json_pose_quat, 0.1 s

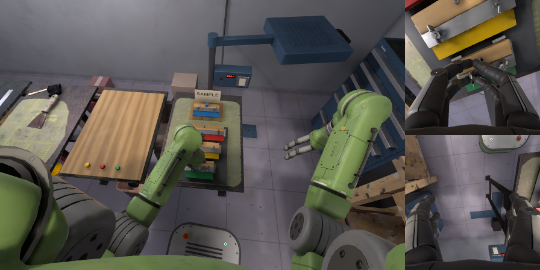R 433 -311 204, 0 0 -100, 0 100 0, 126, tips 18 -74 147, 18 74 147, -18 74 147, -18 -74 147. L 399 98 53, 10 -4 -99, -36 -93 0, 0, tips 18 6 146, 18 -6 146, -18 -11 145, -18 11 146. Base. Camera 100 11 781, 52 9 -85, 17 -99 0
{"right": {"position": [0.433, -0.311, 0.204], "rotation": [0.001, 0.000, -1.000, 0.000], "gripper": 0.126, "thumb": [0.018, -0.074, 0.147], "index": [0.018, 0.074, 0.147], "middle": [-0.018, 0.074, 0.147], "ring": [-0.018, -0.074, 0.147]}, "left": {"position": [0.399, 0.098, 0.053], "rotation": [0.009, 0.982, -0.184, 0.050], "gripper": 0.000, "thumb": [0.018, 0.006, 0.146], "index": [0.018, -0.006, 0.146], "middle": [-0.018, -0.011, 0.145], "ring": [-0.018, 0.011, 0.146]}, "base": [0.000, 0.000, 0.000]}

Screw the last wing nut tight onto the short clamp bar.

{"left": {"position": [0.395, 0.092, 0.051], "rotation": [0.020, 0.916, -0.397, 0.046], "thumb": [0.018, 0.004, 0.145], "index": [0.018, -0.003, 0.145], "middle": [-0.018, -0.009, 0.145], "ring": [-0.018, 0.008, 0.145]}}
